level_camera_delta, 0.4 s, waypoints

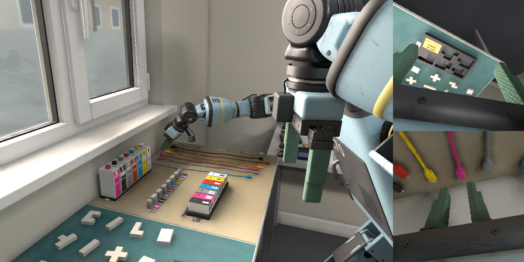R -142 479 1233, -54 82 21, -36 1 -93, 26. L 152 185 382, -1 100 0, -7 0 -100, 110. Base. Camera 526, 0 31 95, 100 -1 0

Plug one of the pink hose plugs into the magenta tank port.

R496529494502499508495 L500500500 B500500500
